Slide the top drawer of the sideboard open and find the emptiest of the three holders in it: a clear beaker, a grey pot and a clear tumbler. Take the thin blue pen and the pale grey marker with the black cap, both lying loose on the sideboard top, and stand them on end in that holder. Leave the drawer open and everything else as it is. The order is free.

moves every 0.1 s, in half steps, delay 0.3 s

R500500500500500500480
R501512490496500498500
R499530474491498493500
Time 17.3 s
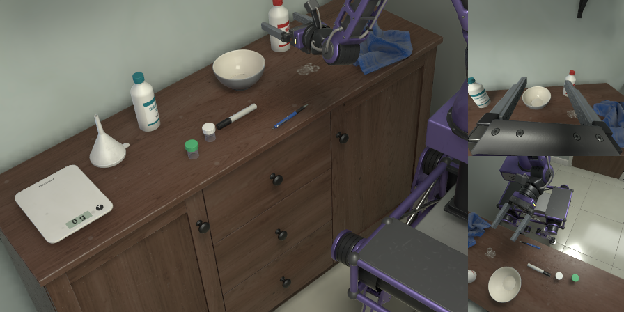C541 R508721621450517585587508549080e582633559

R499552454485496488500
R499572438478496484500
R500584424474494481500
R500590420472494479500
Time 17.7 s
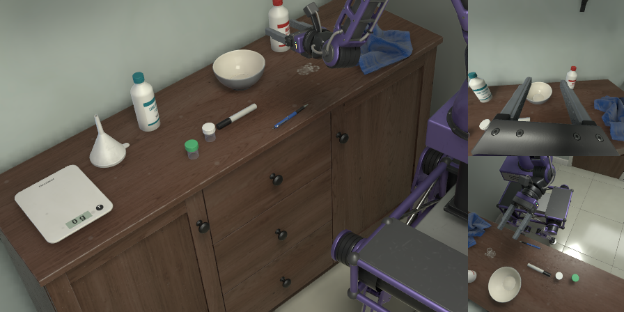C541 R508725618450523584587507550060e581634559

R501592415469494477500
R501594415469494477500
R501596417472492479500
R500598424472492479500e454528503
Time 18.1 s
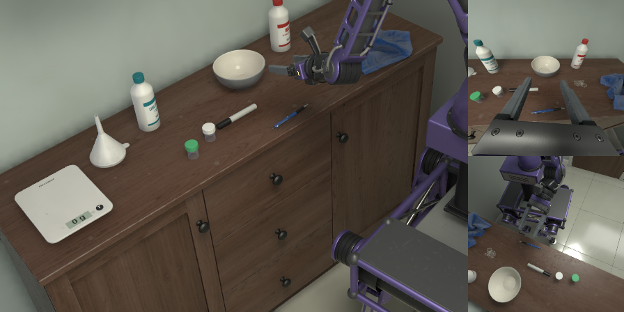C541 R508743601452545575585504552060e578635556

R499602430472494479500e447534510
R498608440474494481500
R497612452478494482500
R496614464480494484500
